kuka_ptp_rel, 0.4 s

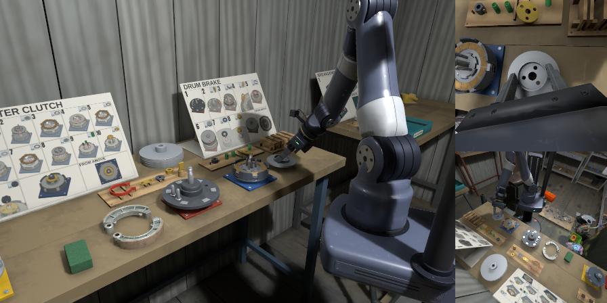R joints 54 31 120 88 27 51, 375 -254 46, 62 -6 -79, -9 -100 0, 57. Torso joints 499. Base. Camera 118 814 517, 37 -84 -39, -91 -41 1

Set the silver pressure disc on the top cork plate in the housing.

PTP_REL {A1 -10.92, A2 -13.29, A3 -0.36, A4 -23.15, A5 1.90, A6 29.12}
GRIP(47.7)
